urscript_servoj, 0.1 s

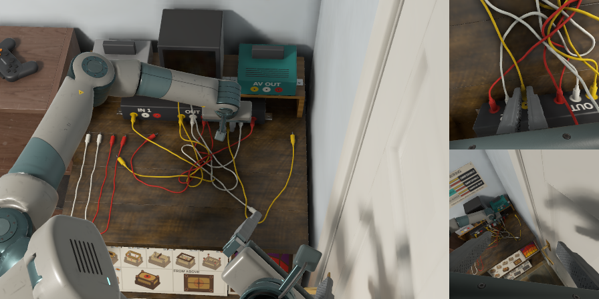R joints 35 137 31 125 -30 64 -126, 305 -222 677, 66 30 -69, 5 -93 -36, 128. L joints 88 32 -112 77 -108 66 92, 761 302 39, 26 21 -94, -62 78 0, 11. Torso joints 790. Base. Camera -41 -419 1527, 41 38 -83, 66 -75 -1
servoj([0.6047, 2.3844, 0.5325, 2.1852, -0.5286, 1.1116, -2.2031]) # right
rq_move(0) # right
servoj([1.5290, 0.5619, -1.9597, 1.3435, -1.8785, 1.1471, 1.5992]) # left
rq_move(233) # left
set_torso([0.790])
set_base([0.000, 0.000, 0.0000])

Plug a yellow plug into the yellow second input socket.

servoj([1.5198, 0.5560, -1.9573, 1.3132, -1.8774, 1.1339, 1.5796]) # left
rq_move(255) # left
set_base([0.000, 0.000, -0.0003])
